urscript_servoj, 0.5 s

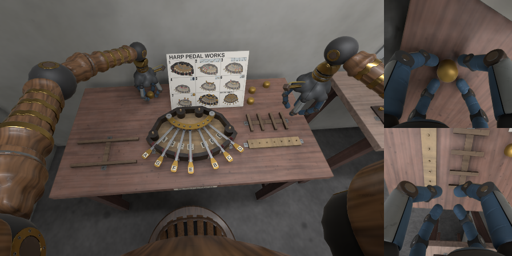R joints 83 76 -90 114 76 -95 71, 555 -499 200, 0 0 -100, 75 -66 0, 38, tips 0 -29 179, 29 0 179, 0 29 179, -28 0 179. L joints 20 78 -109 51 -87 68 -78, 855 188 26, 0 0 -100, -34 -94 0, 56, tips 0 38 179, 37 0 179, 0 -38 178, -38 0 179. Torso joints 410. Base. Head -4 58. Camera 106 -8 819, 52 -4 -85, -8 -100 0
servoj([1.4539, 1.3187, -1.5762, 1.9839, 1.3345, -1.6650, 1.2374]) # right
rq_move(206) # right
set_thumb([0.000, -0.029, 0.179]) # right
set_index([0.029, 0.000, 0.179]) # right
set_middle([0.000, 0.029, 0.179]) # right
set_ring([-0.028, 0.000, 0.179]) # right
servoj([0.3549, 1.3685, -1.9012, 0.8816, -1.5195, 1.1843, -1.3679]) # left
rq_move(182) # left
set_thumb([0.000, 0.038, 0.179]) # left
set_index([0.037, 0.000, 0.179]) # left
set_middle([0.000, -0.038, 0.178]) # left
set_ring([-0.038, 0.000, 0.179]) # left
set_torso([0.410])
set_base([0.000, 0.000, 0.0000])
set_head([-0.0765, 1.0134])

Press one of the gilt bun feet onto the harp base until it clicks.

set_thumb([0.000, -0.028, 0.179]) # right
set_middle([0.001, 0.029, 0.179]) # right
rq_move(201) # left
set_thumb([0.000, 0.030, 0.179]) # left
set_index([0.030, 0.000, 0.179]) # left
set_middle([0.000, -0.030, 0.178]) # left
set_ring([-0.029, 0.000, 0.179]) # left
set_base([0.000, 0.000, 0.0003])
